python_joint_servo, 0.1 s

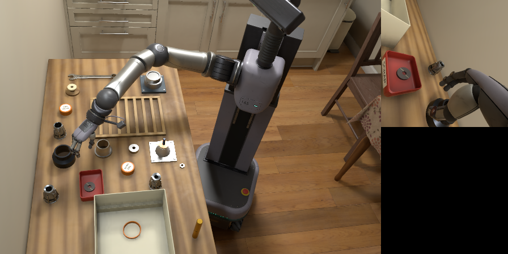R joints 127 64 45 63 92 44 -156, 597 -508 102, 14 -6 -99, 90 -40 15, 43, tips 12 11 105, 20 67 106, 5 67 105, -8 34 55. Torso joints 677. Base. Camera 1262 -54 1164, -65 -10 -75, -30 94 13
arm.servo_j([2.218, 1.119, 0.780, 1.102, 1.600, 0.771, -2.724])
arm.gripper.move(0.043)
arm.move_thumb(0.012, 0.011, 0.105)
arm.move_index(0.020, 0.067, 0.106)
arm.move_middle(0.005, 0.067, 0.105)
arm.move_ring(-0.008, 0.034, 0.055)
torso.move(0.677)
base.move(0.000, 0.000, 0.000)

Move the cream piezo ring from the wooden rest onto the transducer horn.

arm.servo_j([2.325, 1.207, 0.739, 1.102, 1.565, 0.962, -2.687])
